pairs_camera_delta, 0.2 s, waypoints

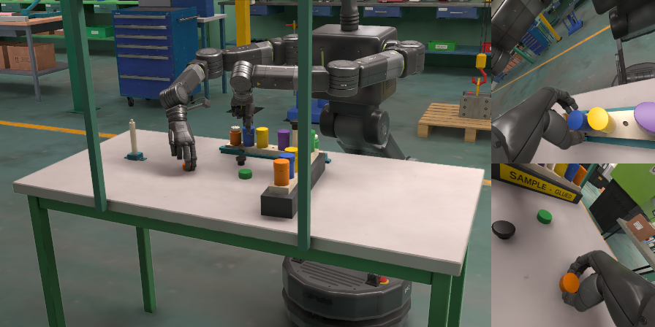R -180 3 1833, 3 94 34, 28 32 -91, 32, tips 16 22 124, 24 69 126, 6 68 125, -10 43 56, -22 42 51. L 9 -121 1947, 3 94 34, 2 34 -94, 42, tips 15 -17 125, 24 -74 125, 5 -73 125, -10 -42 57, -22 -41 51. Base. Camera 632, -3 -94 -34

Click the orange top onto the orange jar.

R: position x=+0 y=+1 z=+0 grip=-15 thumb thumb_x=+2 thumb_y=+21 thumb_z=-5 index index_x=-2 index_y=-13 index_z=-3 middle middle_x=+0 middle_y=-8 middle_z=-3 ring ring_x=+0 ring_y=+0 ring_z=+0 little little_x=+1 little_y=-1 little_z=+1 | L: position x=+0 y=-11 z=-6 rotation rx=+0.0 ry=-0.4 rz=-0.3 grip=+14 thumb thumb_x=+0 thumb_y=+6 thumb_z=-1 index index_x=+0 index_y=-8 index_z=+0 middle middle_x=+1 middle_y=-8 middle_z=+0 ring ring_x=+0 ring_y=+2 ring_z=+7 little little_x=+1 little_y=+2 little_z=+6 | base forward=+0 left=+0 turn_left=+0.0
